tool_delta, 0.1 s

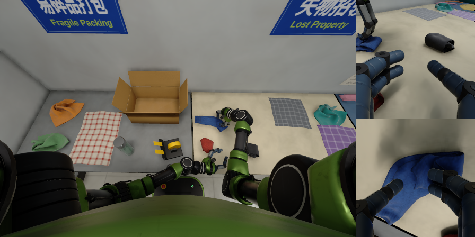R 288 865 444, -10 98 17, 50 19 -85, 33, tips 0 -26 145, 12 25 146, -12 24 147. L 255 822 196, 78 24 58, 59 0 -80, 32, tips 0 25 146, 12 -24 147, -12 -24 147. Base. Head 0 62. Camera 1713, 0 88 47, 100 0 0

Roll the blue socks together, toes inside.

R500506485505500499501i500501500m500501500 L500500500500500500501t500501500i500500500m500500500 B500500500 E501500
